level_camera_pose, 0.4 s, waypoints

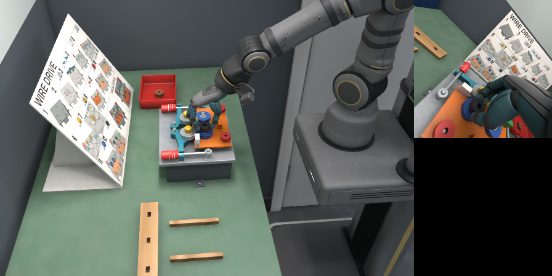R -5 644 791, 1 100 -1, -100 1 5, 21, tips 12 22 104, 21 55 106, 6 56 105. Base. Camera 1583, 0 66 76, 100 0 0
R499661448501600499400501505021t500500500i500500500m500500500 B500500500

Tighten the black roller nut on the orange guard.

R499661447500600500452500588006t505520494i497487496m500491496
